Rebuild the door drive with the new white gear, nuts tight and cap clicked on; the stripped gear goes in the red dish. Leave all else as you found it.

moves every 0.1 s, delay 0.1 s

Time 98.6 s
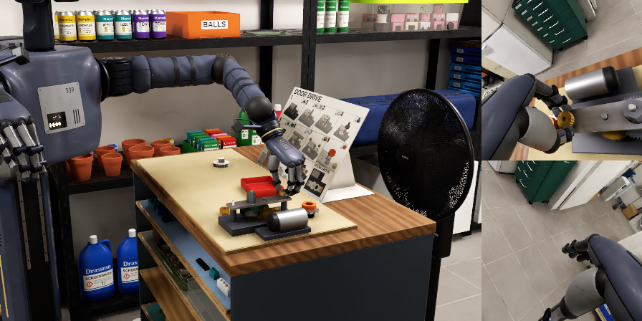C517 R407570478500600500582500443096t515488623i521606624m504606625r487607622l472604602e306526495 L528623594500600501417499556018t514470624i524438626m507437625r490458556l478458551e487558683

L500500499500448499500
L501499499500444500500e513500453
L501499500500444500500t504486496
L500499500501448500500
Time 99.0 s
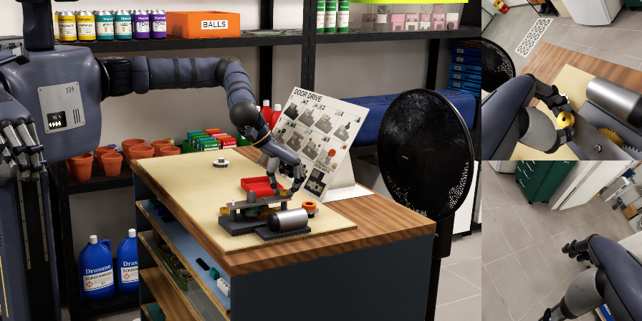C517 R406570478500600500582500443096t515488623i521606624m504606625r487607622l472604602e306526495 L528623594500600500402500482018t514471624i524438625m507437625r490458556l478458551e492559666

L500499500501459500500
L500500500501472500500t503490498i499506498m500503499e502503475
L500499500501485500500t501497500i500502500m500501500
Lt500501500i500499500m500499500
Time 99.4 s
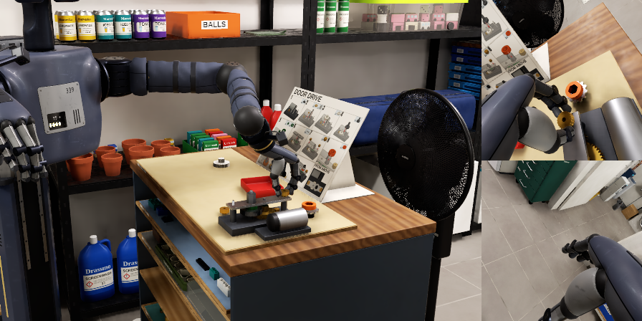C517 R407570478500600500582500443096t515488623i521606624m504606625r487607622l472604602e306526495 L528623594501600501424501434019t514471624i524438625m507437625r490458556l478458551e493560655

Lt500502500i500498500m500498500
L500500500500503501500t500503500i500496500m500496500
L500500500500512501500t501504500i500495500m500495500r500500501
L500500500500522500500t501503500i500494500m500495500r500502503l500500503
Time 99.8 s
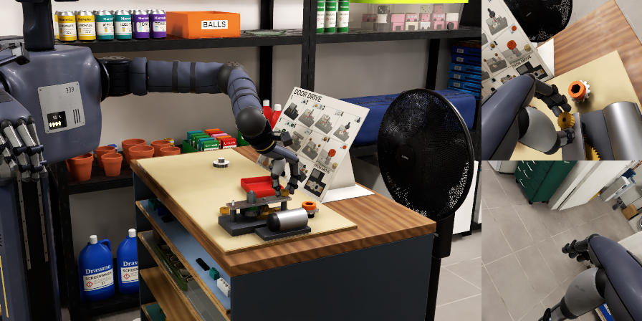C517 R407570478500600500582500443096t515488623i521606624m504606625r487607622l472604602e306526495 L528623594500600501423501436025t514474624i524435626m507434625r490458556l478458551e493560656

L500500500500536500500r500502506l500501504e498494531
L500500501500548501500r500501504l501502506
L499500501500555501500
Re500500500 L499500501500556501500r500500502l500500502e487496547
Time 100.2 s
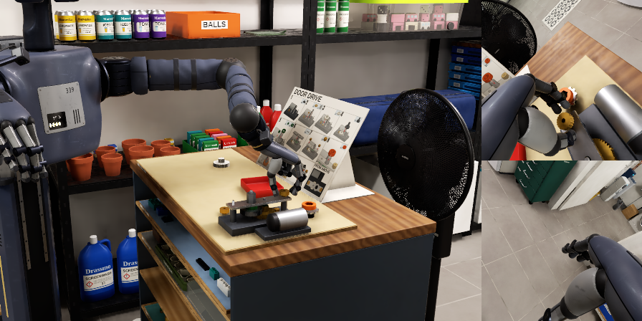C517 R406570478500600500582500443096t515488623i521606624m504606625r487607622l472604602e306526495 L528623594500600501401500489032t515477624i524430626m507430625r490459561l479460557e491559672

L499500501500552500500l500500502
Re500500500 L500500500499548500500r500500502e489494530
L500501500499544501500r500500502
L501499500499538501500r500500502
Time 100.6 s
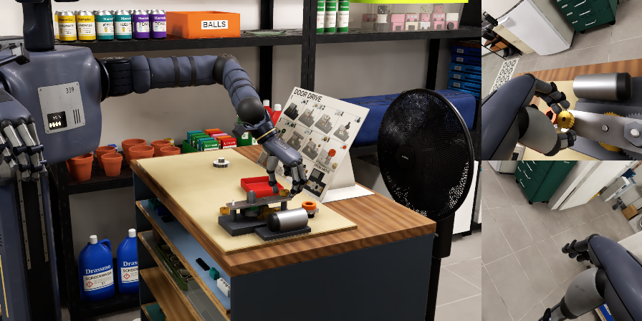C517 R406570478500600500582500443096t515488623i521606624m504606625r487607622l472604602e306526495 L528623594500600502420499560032t515477624i524430626m507430625r490460564l478460559e486556685

L500499500499534501500r500500502l501501501
L501499500499533500500
L501500500500533500500
L500500500500534500500
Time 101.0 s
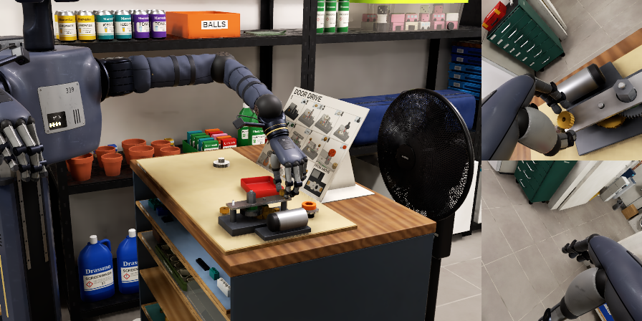C517 R407570478500600500582500443096t515488623i521606624m504606625r487607622l472604602e306526495 L528623594500600501460499592032t515477624i524430626m507430625r490460566l479461560e486558686

L500500500500534500500
L500501500500537501500
L500501500500543501500
L500500500500549500500
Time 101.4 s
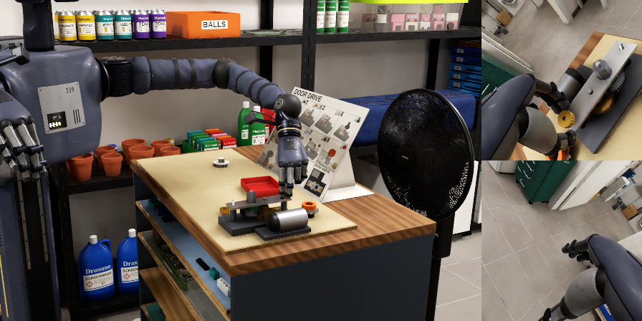C517 R406570478500600500582500443096t515488623i521606624m504606625r487607622l472604602e306526495 L528623594500600501513499599032t515477624i524430626m507430625r490460566l479461560e489563678

L500500500500554500500
L500500499501557501500
L500500499501556501500
L499500499501551500500t500495500i500506500m500505500e503497435
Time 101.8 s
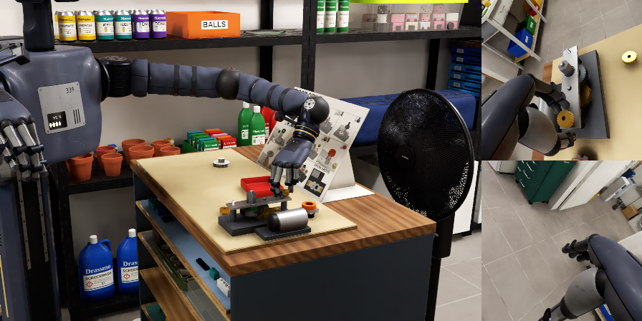C517 R407570478500600500582500443096t515488623i521606624m504606625r487607622l472604602e306526495 L528623594500600500580500559032t515477624i524430626m507430625r490460566l479461560e493566653

L499500500501540500500m500510500
L500499501501527499500t500495500i500506500m500505500
L500499502502514499500t500495500i499505500m500505500
Lt500496499i499503499m500501499l500500499
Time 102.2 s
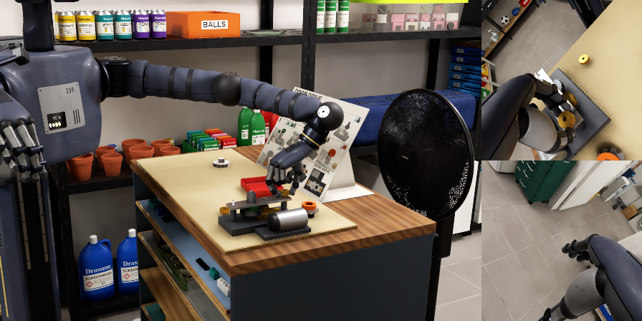C517 R406570478500600500582500443096t515488623i521606624m504606625r487607622l472604602e306526495 L528623594500600500599500512021t515473625i524436626m507437625r490460566l479461560e492565639

L501500501t501491497i499504498m499504498r500500498l500500498
Lt501486496i499506498m499506497r500500497l501500497
Li499507498r500500497
Li499508498m500507498r500500497l501500497
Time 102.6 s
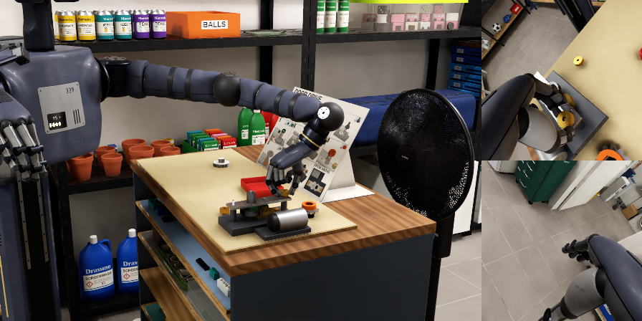C517 R407570478500600500582500443096t515488623i521606624m504606625r487607622l472604602e306526495 L528623594500600501599500510018t515471624i524437625m506437625r490460564l479461558e492565638

Lr500500497
L500500500500494500500r500500497l500500498
L500500500500485500500m500507497r500500497l500500498
L500500501499471499500
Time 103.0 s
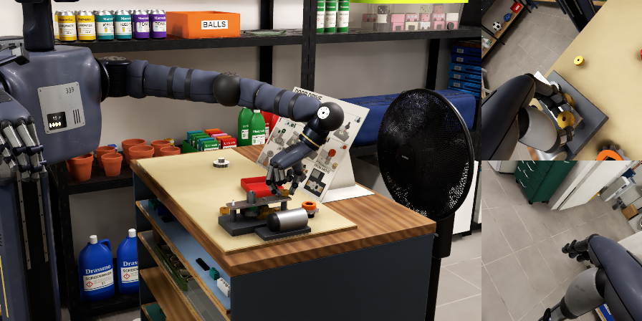C517 R406570478500600500582500443096t515488623i521606624m504606625r487607622l472604602e306526495 L528623594500600501599500516018t515471624i524438625m506438625r490460560l479461555e493566641

L501500501499457499500r500499497l500499498e502500555
L501500501499448499500
L501500501499443499500e493496566
L501500501499442500500r499499499l500499499
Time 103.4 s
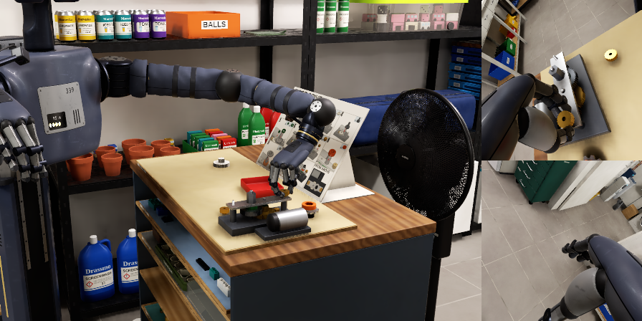C517 R406570478500600500582500443096t515488623i521606624m504606625r487607622l472604602e306526495 L528623594501600502569498573018t514471624i524438625m506438625r490459557l479460552e492565666

L501500501499444500500
L500500500499449499500e487484541
L500499500499457499500r500498499l500499499
L500499500499463499500
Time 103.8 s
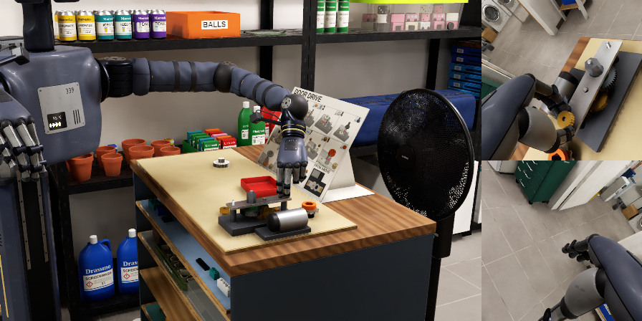C517 R406570478500600500582500443096t515488623i521606624m504606625r487607622l472604602e306526495 L528623594500600502496498600018t514471624i524438625m506438625r490458557l478459552e487560683

L500500500499466499500
L500499500499466499500
L500500500500466500500e500487499
L500500500500466500500
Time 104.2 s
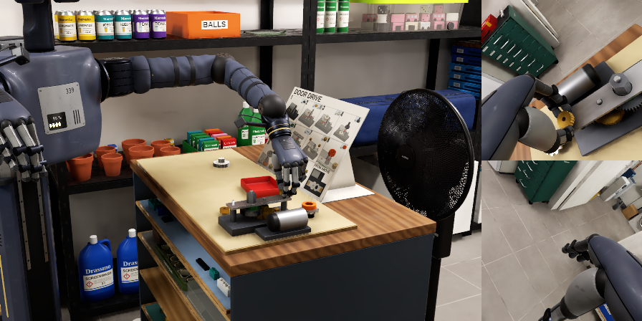C517 R407570478500600500582500443096t515488623i521606624m504606625r487607622l472604602e306526495 L528623594500600501448499585018t514471624i524438625m506438625r490457556l478458551e486556686

L500500500500464500500
L500500500499460500500
L500499500500457499500
L500500500500451499500e512499466
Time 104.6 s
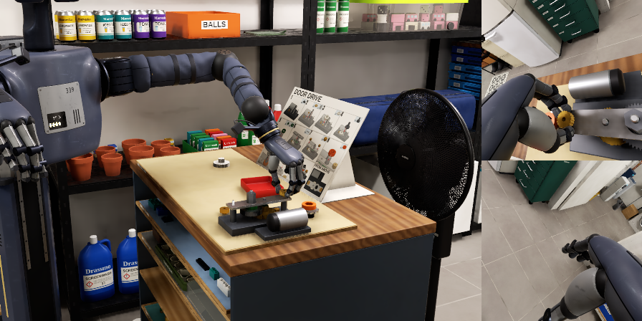C517 R407570478500600500582500443096t515488623i521606624m504606625r487607622l472604602e306526495 L528623594500600500411500545018t514471624i524438625m506438625r490457556l478458551e488555680

L500500500500445500500
L500499500500443500500e512501450
L501500500500446500500t503487496
L500499500501456500500
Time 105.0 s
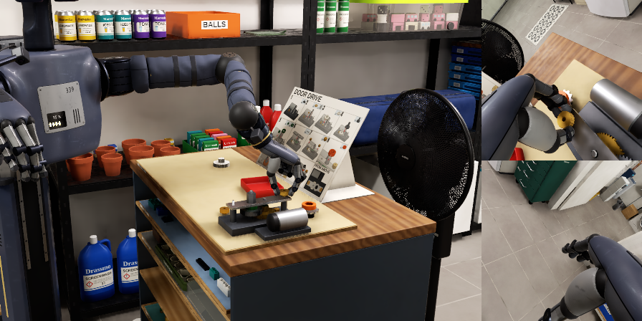C517 R406570478500600500582500443096t515488623i521606624m504606625r487607622l472604602e306526495 L528623594500600500405500468018t514471624i524438625m506438625r490457556l478458551e493556662

L500499500501468500500t503488497i499505498m500506498e503503469
L500500500501482500500t501495499i500502499m500502499
L500500500500492500500t499500500i500499500m500499500
Lt500502500i500498500m500498500
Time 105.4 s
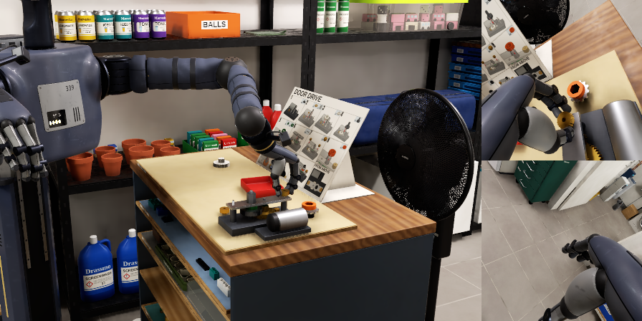C517 R407570478500600500582500443096t515488623i521606624m504606625r487607622l472604602e306525495 L528623594501600501425501433019t513472624i524438625m506438625r490457556l478458551e493557654

L500499500500501501500t500503500i500497500m500497500
L500500500500510501500t501504500i500496500m500496500
L500500500500519500500t501504500i500494500m500495500r500502504l500501503
L500500500500532500500t501502500m500496500r500501503
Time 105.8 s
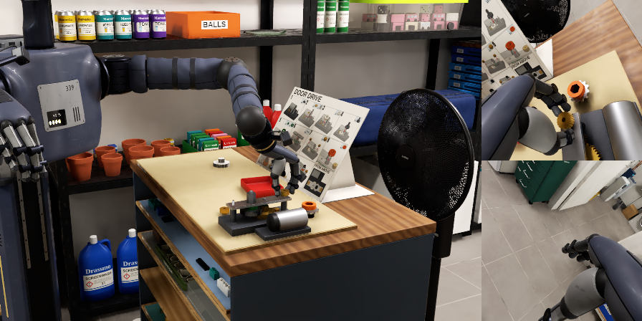C517 R407570478500600500582500443096t515488623i521606624m504606625r487607622l472604602e306525495 L528623594500600501420501440027t514476624i524434625m506433625r490457556l478458551e493557657

L499500500500545500500m500497500r500502507l501502506e494493538
L499500501500553501500t501500500r500501505
L499500501500557501500r500500504l500500503
L500498501500554500500r500500502l500500502e487498543
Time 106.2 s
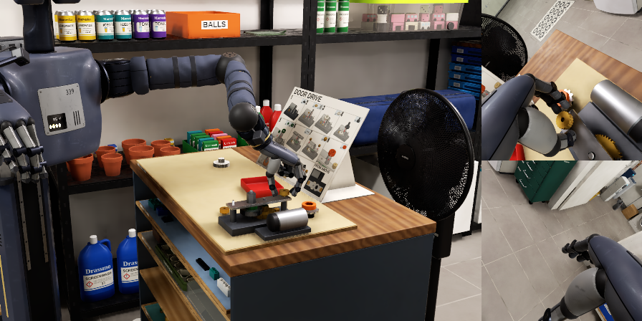C517 R406570478500600500582500443096t515488623i521606624m504606625r487607622l472604602e306526496 L528623594500600501400500504032t515477624i524430625m506430625r490459563l479461557e490555675

L500500501500549500500r500500502e488494533
L500500500499545501500
L500500500499539501500r500501501l501500501
L501499500499535500500e496498509
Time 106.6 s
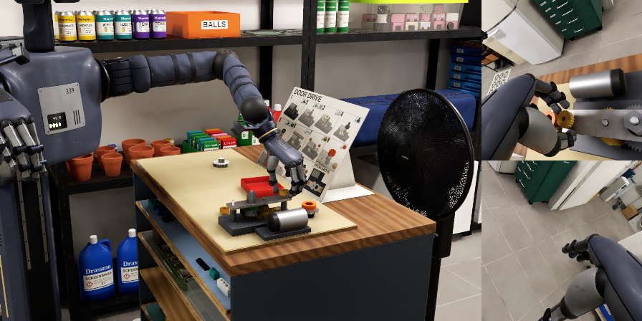C517 R406570478500600500582500443096t515488623i521606624m504606625r487607622l472604602e306526495 L528623594500600502427499568032t515477624i524430625m506430625r490459565l478461559e486554685

L501500500499533500500
L501500500499532501500
L500500500500532501500
L500500500500533500500e504516493
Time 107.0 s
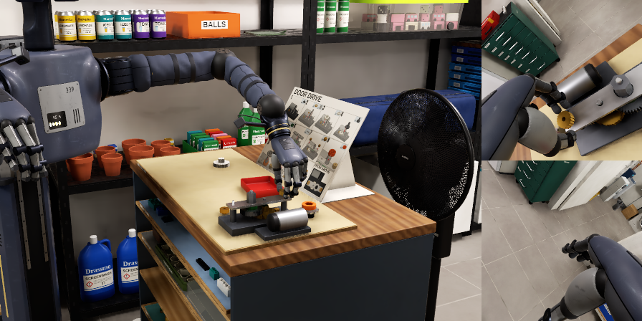C517 R406570478500600500582500443096t515488623i521606624m504606625r487607622l472604602e306526495 L528623594500600501467499595032t515477624i524430625m506430625r490460566l479461559e487556685

L500500500500534500500
L500500500500540500500
L500500500500546500500
L500501500500551501500
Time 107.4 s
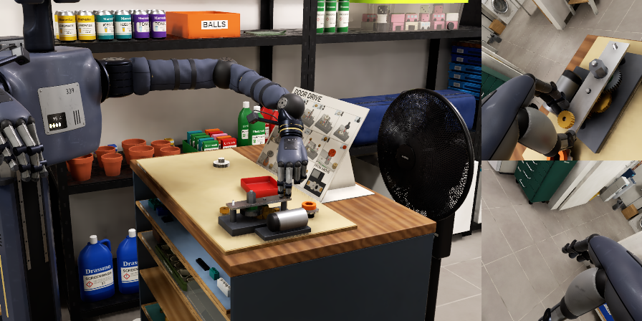C517 R407570478500600500582500443096t515488623i521606624m504606625r487607622l472604602e306526496 L528623594500600501522499597032t515477624i524430625m506430625r490460566l479461559e490562676

L500500499501555501500e512505442
L500500499501557500500
L500500500501555500500
L499500500501546500500t500491500i500508500m500509500
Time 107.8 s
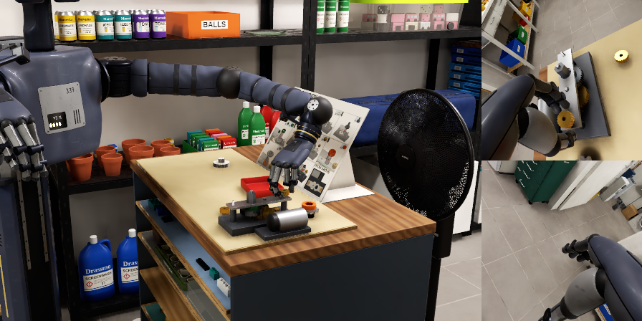C517 R407570478500600500582500443096t515488623i521606624m504606625r487607622l472604602e306526495 L528623594500600500586500551032t515477624i524430625m506430625r490460566l479461559e493565650

L500499500501534500500t500497500i499501500m500501500
L501499501502520500500t501492499i499503500m500503499r500499499l500500499
L501500501502508499500t500501500i500504500m500505500r500499500l500501500
L500500501501502499500i500504500m500504500r500500501
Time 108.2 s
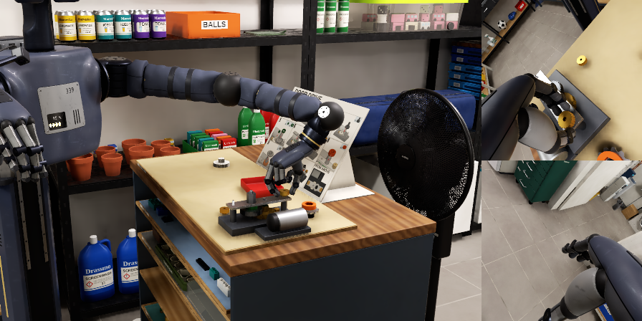C517 R407570478500600500582500443096t515488623i521606624m504606625r487607622l472604602e306526495 L528623594499600500599501511023t515472624i523434625m506434625r490460565l479461559e492565638

Li500505500m500504500l500500501
Lt500495499i500501499m500501499
Lt501489498i499503499m500503499r500500497l500499498
L501500501501498500500t501485496i499506498m500505498l501500497
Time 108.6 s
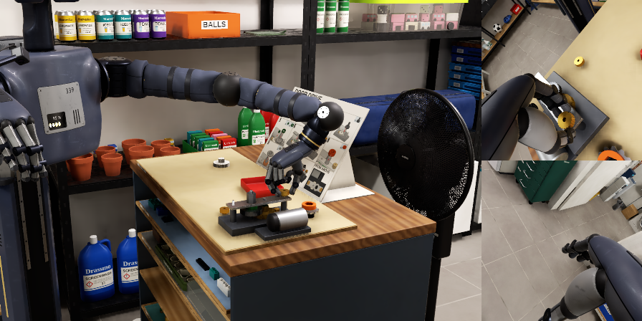C517 R406570478500600500582500443096t515488623i521606624m504606625r487607622l472604602e306526495 L528623594500600500599500510020t515472624i524437625m506437625r490460566l479461559e492565638

L501500500500489500500r500500497l501500497e501497511
L500500500500478499500i499508498m500507497r500500497l501499497
L500500501500464499500r500500497l501500498
L500500501499452499500r500500497l500500498e501498560
